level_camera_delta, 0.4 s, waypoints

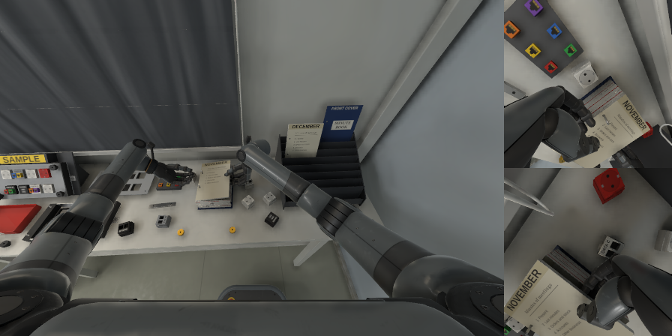R -104 622 465, -90 43 -6, 43 90 3, 15, tips 17 32 123, 25 62 124, 6 65 124, -14 62 121. L -282 600 468, 100 7 5, 7 -100 0, 15, tips 17 -31 124, 25 -63 125, 6 -62 125, -14 -62 121. Base. Head 0 50. Camera 722, 0 77 64, 100 0 0

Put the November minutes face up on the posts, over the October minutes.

R512504501499503492499t500500500i500500500m500497500r500500500 L500500500500500500501t500500500i500500500m500500500r500500500
